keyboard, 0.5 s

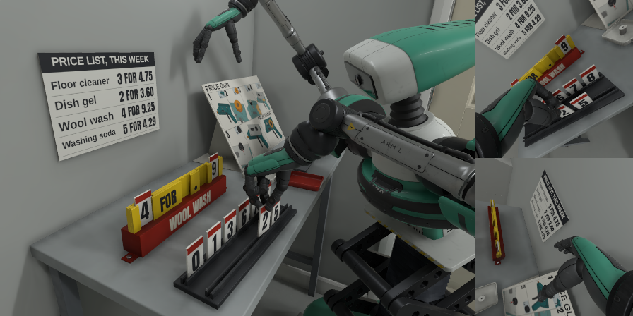R -51 32 892, 0 100 0, -95 0 -30, 96, tips 15 -12 123, 21 106 124, 4 106 125, -13 107 122, -28 104 102. L 62 290 523, -5 100 3, 86 5 -51, 0, tips 15 -38 125, 24 -51 126, 6 -53 125, -10 -41 60, -21 -40 54. Base. Camera 1178, 1 35 94, 100 -2 0

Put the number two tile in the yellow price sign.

L> a18 r87 w19 i1 q1 thumb 1 0 0 index 0 1 0 middle 0 1 -1 ring -1 -2 -2 little 0 -1 -2
